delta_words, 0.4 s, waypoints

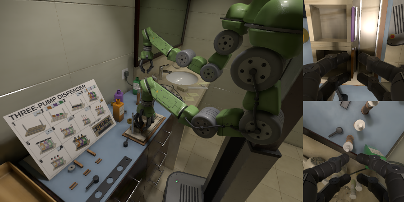R -8 411 1093, 0 100 0, -100 0 -3, 10, tips 18 -13 147, 18 12 146, -18 12 146, -18 -13 146. L 0 576 665, -6 100 3, 87 7 -48, 13, tips 18 14 146, 18 -14 147, -18 -14 146, -18 14 147. Base. Camera 650, 4 52 85, 100 -8 0

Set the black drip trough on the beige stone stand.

R right 3 down 11 near 42 cw 5i500500500m500500500r500500500 L right 15 up 30 near 15 ccw 3 tipright 1 close 1t500500500i500500500m500500500r500500500 B500500500
